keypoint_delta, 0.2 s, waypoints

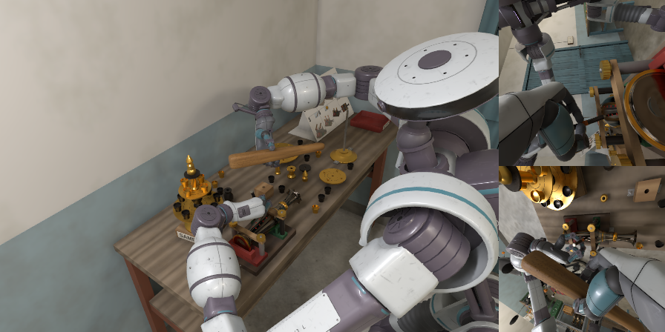R 31 632 1007, 23 -9 -97, 0 100 -9, 32, tips 21 32 153, 30 85 155, 6 84 154. L -28 811 980, 18 40 90, -97 25 9, 0, tips 25 -44 133, 28 -67 135, 9 -56 79. Base. Camera 983, -4 56 83, 100 7 0

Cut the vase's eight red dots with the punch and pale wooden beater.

R500500499500515499500486502t502524494i500484496m500491497 L502501500495502500504500499t501487494i504516489m500500500 B500500500
